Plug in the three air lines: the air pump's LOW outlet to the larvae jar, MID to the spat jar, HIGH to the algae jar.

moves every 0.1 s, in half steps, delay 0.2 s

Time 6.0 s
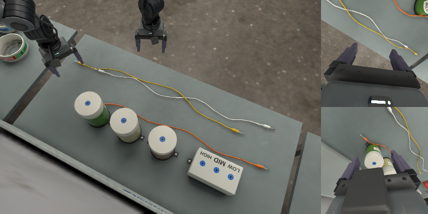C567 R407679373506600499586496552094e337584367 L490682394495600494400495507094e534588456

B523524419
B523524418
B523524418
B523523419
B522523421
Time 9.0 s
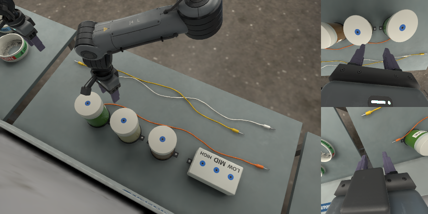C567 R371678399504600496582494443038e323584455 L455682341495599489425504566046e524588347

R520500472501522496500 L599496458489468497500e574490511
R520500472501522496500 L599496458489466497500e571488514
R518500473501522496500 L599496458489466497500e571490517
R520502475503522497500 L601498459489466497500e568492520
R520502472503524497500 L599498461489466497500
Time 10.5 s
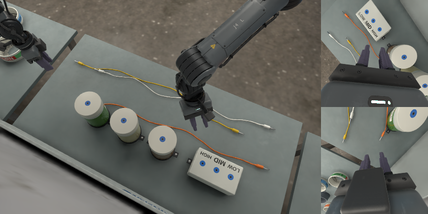C567 R387680376513599498528494404030e332588430 L538680307526590465406516471030e576584364

R516508473503522497500 L599504461489466497500
R518510473503522497500 L601506462487468499500
R518514473501522496500 L601508462487468499500
R518518476501522496500 L599510463489466497500e499506499
R516518476500524497500 L596512463489466497500e493506493
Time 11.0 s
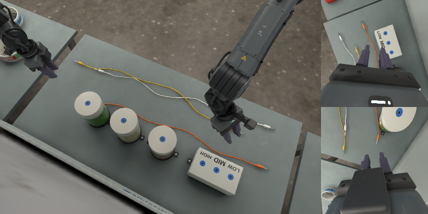C567 R393683369516599497506496400030e336591424 L566681297539586466420512441030e581585369

R513520479503524497500 L596516463487468499500e487510490
R511524483503522497500 L595526465487466499500
R510526484501522496500 L588538469489466497500
R507528490501522496500 L572548473489468497500
R504522496503520497500 L547546485489472497500
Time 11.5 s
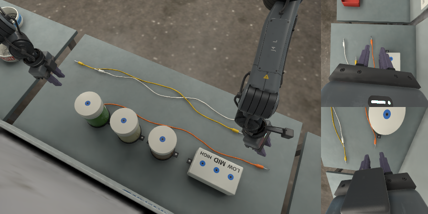C567 R397689363518598495484498401030e340596420 L593686287551581472444506417030e578589367

R501514499501516499500 L521536493490478499500
R499506499 L504522499494488500500
R499502501500502500500
hold
hold
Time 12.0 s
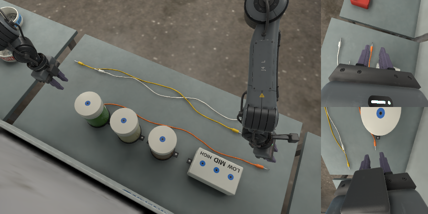C567 R397693362519598494471500404030e341600420 L602695284557579476462500407030e568598362

R500502500
R500508500 L500508500
R500518500e500514500 L500518500e496518496
R500530500e497528500 L500532500e494532497
R500542500e499538501 L500542500e494542497
R500544500e500540500 L500544500e493544499
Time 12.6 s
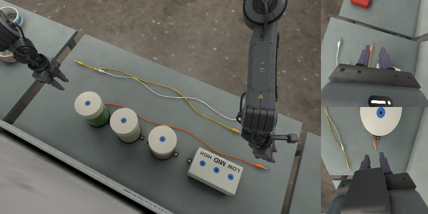C567 R397695362519598494471500404030e341601420 L602697284557579476462500407030e568600361

R500538500e499534501 L499538499500500500500e496538499
R501534499e499534501 L500534500e499536499
R501532499e499534501 L500532500e500536500
R500530500e499530501 L501530501e501532501
R500528500e497528500 L500528500e501528499
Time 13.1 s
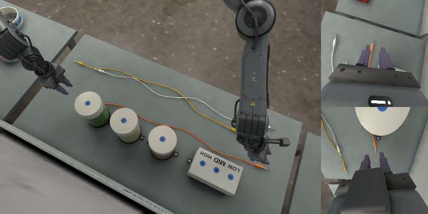C567 R397707362520598494471500404030e341612420 L602709284557579476462500407030e566611361

R500536500e499536501 L500536500e499536499
R500536500e499536501 L500536500e500536500
R499536501e499534501 L500536503e500536500
R500530500e499532501 L499530499e500534500
R500528500e499530501 L500528500e500532500
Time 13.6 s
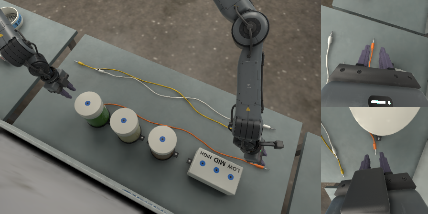C567 R397717362520598494471500404030e341623420 L602719284557579477462500407030e567622361

R500528500e497528500 L500528500e499530499
R500532500e497530500 L500532500e499532499
R500534500e499534501 L500534500500500500500e500534500
R500534500e499534501 L500534500e500534500
R500532500e499534501 L500532500e503534500
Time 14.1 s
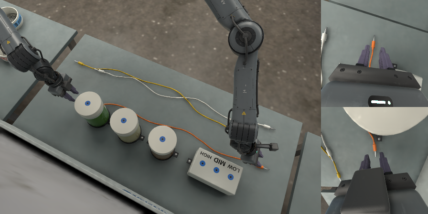C567 R397726362520598494471500404030e341632420 L602728284557579477462500407030e567631361

R501526499e496532501 L500526500e507530501
R500514500 L500512500e507516501
hold
hold
hold
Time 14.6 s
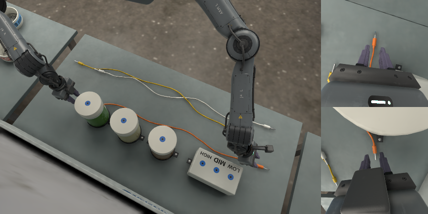C567 R397732362520598494471500404030e341638420 L602734284557579477462500407030e568637361

L501502501
R500500500
R503506497499502499500
R506516497499504499500
R510530499500506500500
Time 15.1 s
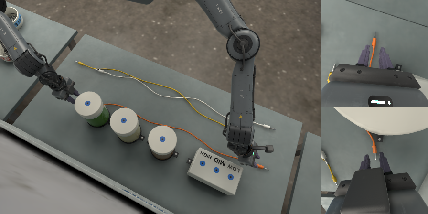C567 R397732362519598494471500404030e341638420 L602734284557579477462500407030e568637361

R511542497500508500500
R510546499500508500500
R507546499500506500500
R506538497
R504526499
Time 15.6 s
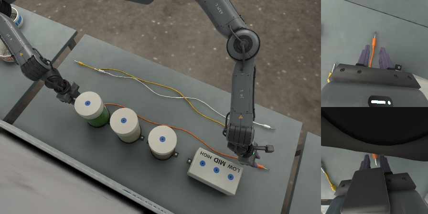C567 R400741361520598493465500406030e343643419 L602734284557579477462500407030e568637361

R503514500
hold
hold
R499500499500500500481
hold
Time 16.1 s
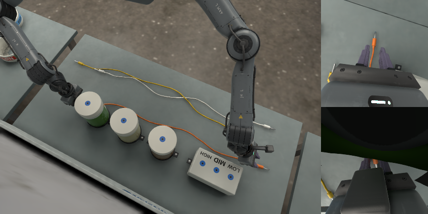C567 R401747361519598492464500407030e345647418 L602734284557579477462500407030e568637361

R500500500
hold
hold
hold
hold
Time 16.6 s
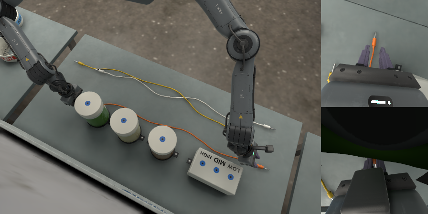C567 R401747361519598492464500407014e345647418 L602734284557579477462500407030e568637361

hold
R504496516500502500500
R510490535
R518490555e479494524
R521492567e477496528
R522500571501502499500e480504531
R521508569e484508530
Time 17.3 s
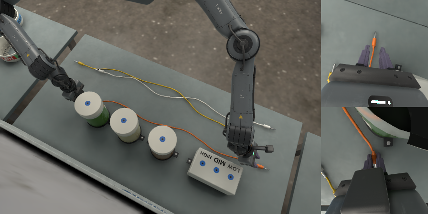C567 R403745368519598492463500407014e342646422 L602734284557579477462500407030e568637361

R515510552
R510510533500500500516
R506506514
hold
R500500500500500500500
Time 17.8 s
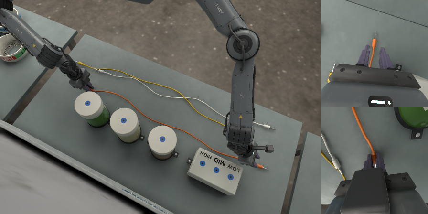C567 R407747384520598492462500407014e339648429 L602734284557579477462500407030e568637361

hold
hold
R500498500501500501500
R500492500504500510500
R499484499508500520500
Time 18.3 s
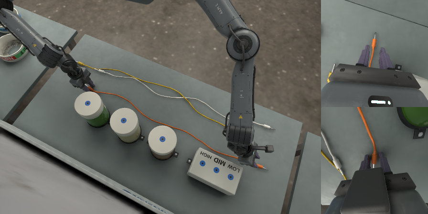C567 R408747384520598492462500407030e339648429 L602734284557579477462500407030e568637361

R503474497513500530500
R510468496514500534500e567474405
R518470493515500535500e587456391
R520474492515500538500e605450393
R521476490514500537500e619450404
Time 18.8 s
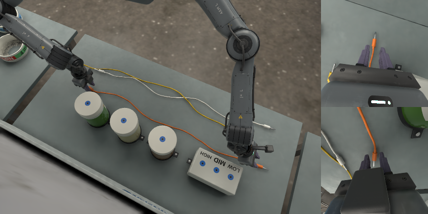C567 R409742384500600500462500407030e348645414 L602734284557579477462500407030e568637361

R520478492515500535500e623452420
R511480494514500531500e610458441
R506484497511500525500e591466461
R501492499506500514500
hold
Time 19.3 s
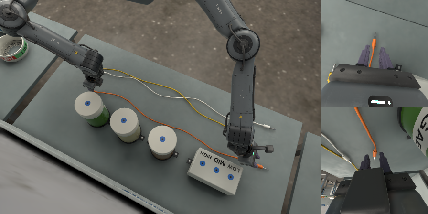C567 R414735382467594514462500407030e378632391 L603734284557579477462500407030e568637361

hold
hold
R496508504500500500500e506496497 L508506497500504500500
R490518507e506496497 L517516494500510500500
R486530508500502500500e504500499 L524528493500514500500
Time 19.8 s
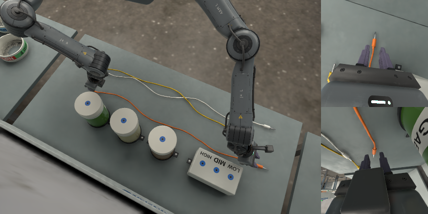C567 R414734382462591516462500408030e384630389 L602734284557579477462500407030e568637361

R482538507e507504499 L525538492500516500500
R482540507e516506496 L523542492500516500500
R486540506501500501500e513510499 L517540492500512500500
R490532504 L514530494500508500500
R494520503 L510520496
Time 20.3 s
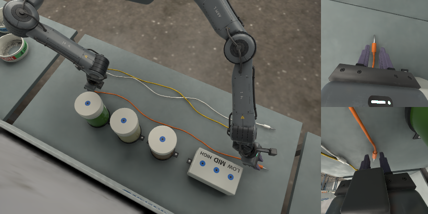C567 R409744384461591517461500408030e388630388 L609743282553579470450500413030e566644362

hold
R497510503500502500470 L504508499500500500471
hold
hold
R497510503500500500500
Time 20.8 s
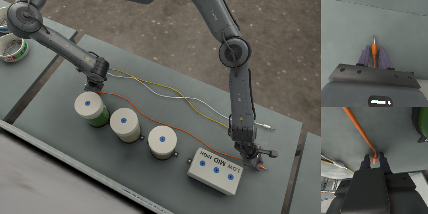C567 R408746384461590517461500408030e388632388 L610746281552579468448500415029e565646362

hold
R497510503
hold
hold
hold
L503508506
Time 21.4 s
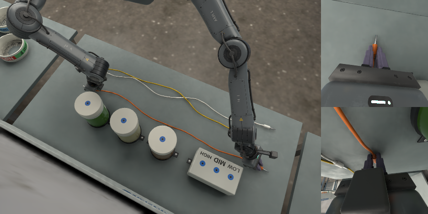C567 R408746384461590517461500408014e387632388 L610746280552579468448500415013e564646362

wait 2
R500496503493504493500 L501498507500494508500
R503478500489506486500 L501488510499486518500
R507454496484506482500 L500472508496482524500
R514438489482508479500 L496458504494482528500
R517434486483508477500 L494452506494482531500
R521436484483508477500 L493454507496480533500
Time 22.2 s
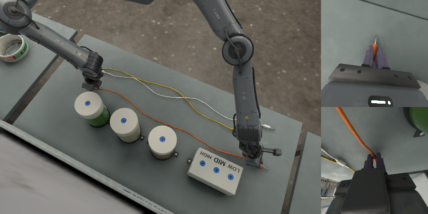C567 R409741384469595511458496410014e379626390 L610743282546584471456493411013e568643363

R525438483482508479500 L491454508497480531500
R528440477482508479500e458458525 L490454507496482530500
R533442473483508477500e465462524 L490454507496482530500
R537442472482510476500 L489456508497480531500
R538446470480510477500 L484456507497480531500
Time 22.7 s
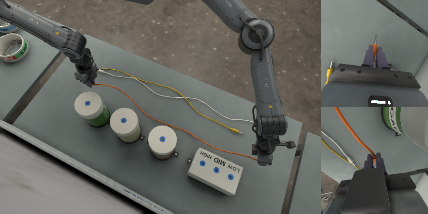C567 R416722378492599493448490415014e361612398 L608729284523594473479477405013e580632370

R540450469482508479500 L483456508496482530500
R544452465482508479500 L483454506496482530500
R545452463480508477500 L479456504496482530500
R545456461480508477500e484496513 L472458503496482530500
R547458459482508479500e494496506 L467460504497480531500
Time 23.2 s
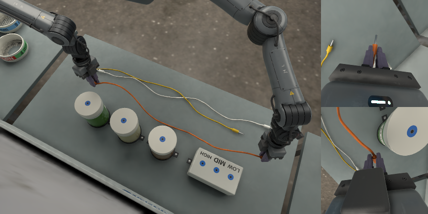C567 R427709370510597477440488421014e355609403 L604717286502596472502471404013e586628374

R550460456482508479500e497502503 L466462500497480531500
R550462456482508476500 L463466497494482531500
R547464453482508476500 L455472494494482531500
R547468453480508477500 L451482490496482530500
R550468451480508477500 L451490481496482530500
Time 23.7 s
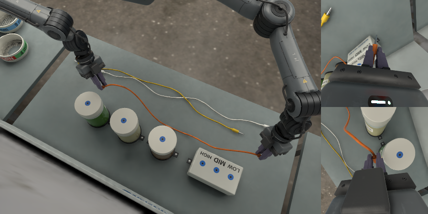C567 R440697359527587459431488428014e353609404 L595706286481592466528472408013e591625380

R548472449482508479500e509518492 L455498477497480531500
R545474446482508479500 L458506474496480533500
R544478445480508477500 L459510470494482531500
R541482445480508477500 L462514467494482528500
R536486439480510477500e511538492 L466516463494480528500
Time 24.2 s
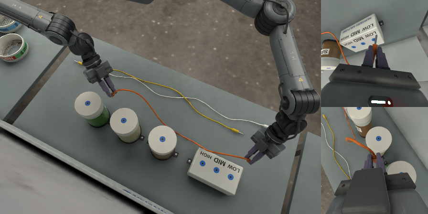C567 R453688345540571443424491436014e355615403 L582704280462582457552480417013e592627382

R528492435480508477500 L472516463494480531500
R520498438480508477500 L476516465496480530500
R504502453483508480500 L485514473496484527500
R496504470487506484500 L490508482496486521500
R494504486492502491500 L496502493497492511500
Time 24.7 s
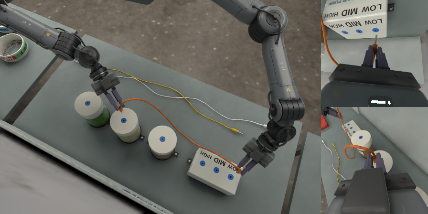C567 R462685328548550428417498444014e358627401 L573708271450567446570494429013e589635380

L499500499
L501500499
hold
hold
hold
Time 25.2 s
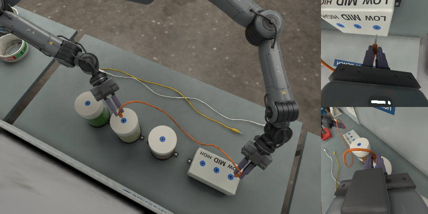C567 R461686324549542424416500446014e357632402 L572709268447561441574500433013e589638380

hold
hold
hold
hold
hold
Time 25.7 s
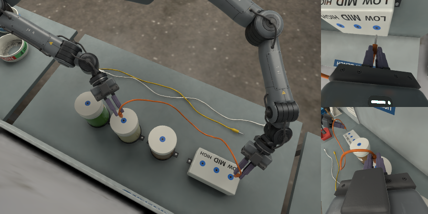C567 R461686324549542424416500446014e357632402 L572709268447561441574500433013e589638380

hold
hold
hold
hold
hold
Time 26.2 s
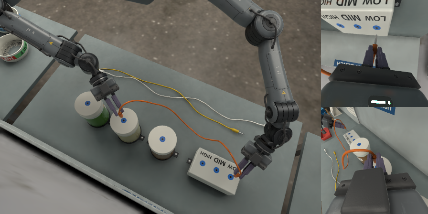C567 R461686324549542424416500446014e357632402 L572709269447561441574500433013e589638380

hold
hold
hold
R500502500
R500508500 L497506500
R501514501 L494514500
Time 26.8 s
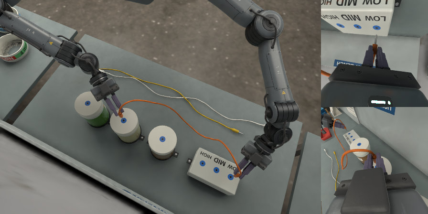C567 R461686324549542424416500446014e357632402 L572709269447561441574500433013e589638380

R500518503e506504497 L494516500
R500518503501500499500 L496516501
R500516500 L499514501
R500514500 L500512500
R500512500 L500510500
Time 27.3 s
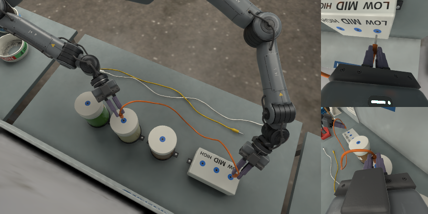C567 R461689324549542424416500446014e358633402 L571713269447561441574500433013e588639380

R500510500 L500510500
R500508500 L500510500
R500508500 L500510500
R500510500 L500510500
R500510503 L500508500
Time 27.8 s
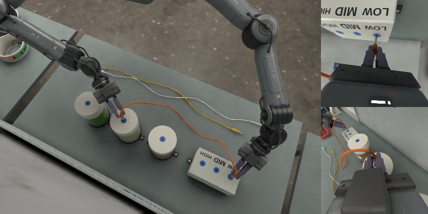C567 R462693324550542424416501446014e358635402 L571716269447561441574500433013e586641379

hold
hold
hold
hold
hold
hold
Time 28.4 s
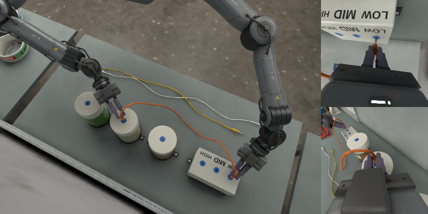C567 R461694324549542424416500446014e359636402 L571717268447561441574500433013e586642378

R501512501 L499514501
R501524501501500501500 L499526501503500500500
R500530503 L497530503504500499500
R499532504504500501500e506506497 L497530506
R497536506 L496538507504500496500
R497542506507500504500 L496542507
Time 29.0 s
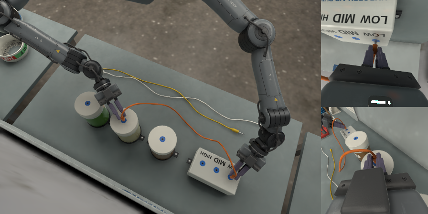C567 R462697324549541423416500446014e359638402 L571720268446561441574501433013e584643377

R497544508508500506500 L494534508
R497532508 L496532510507498496500
R497526508
R497526508
hold
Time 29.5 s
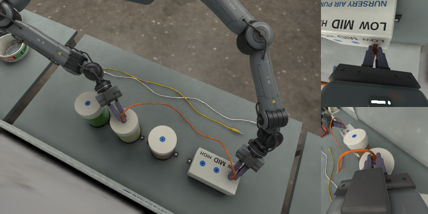C567 R462700324549542424416500446014e360639402 L571723268446561442574500433013e583645377

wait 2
R497516506503500503500 L496520507504498496500
R500508503501500501500 L497508503501498499500
R500500500 L499502501500500500500
R500496500500500500500 L500496500499500501500
R501494499
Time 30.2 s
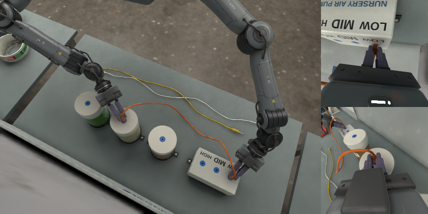C567 R462700324549542424416500446014e360640402 L571723268447561441574500433013e583645377

L500494497
hold
hold
R501500499500500500500 L501498499500500500500
hold
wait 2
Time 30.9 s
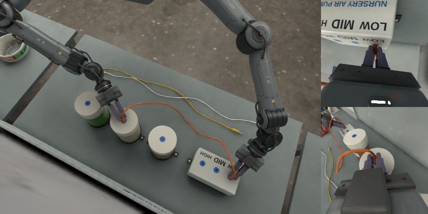C567 R462700324549542424416500446014e361640402 L571723268447561441575500433013e583645376

hold
hold
hold
hold
R501500499500500500516 L501498499500500500517
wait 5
R496498504 L501500504
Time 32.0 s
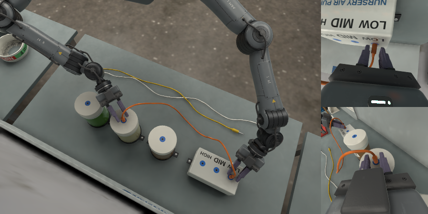C567 R462700324549542423416500446030e361640402 L571722268447561441575500433030e583645376

R491490517499498499500 L508486511499500501500
R484482535500498500500 L516468518499502499500
R477480557507496507500 L523452528501508490500
R470480569513494516500e460452520 L524440533504514482500
R464484575518492521500e463436517 L524436533504520476500
